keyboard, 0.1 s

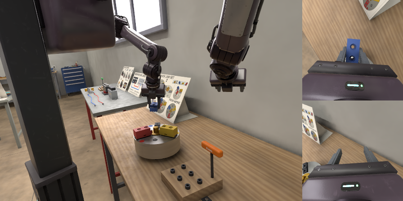R 287 171 708, 38 57 73, 89 0 -46, 70. L -11 275 925, -3 92 39, 98 11 -17, 36. Base. Camera 1232, -3 26 97, 99 10 0

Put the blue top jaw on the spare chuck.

L> d1 f8 s21 i1 q1 l2 x36
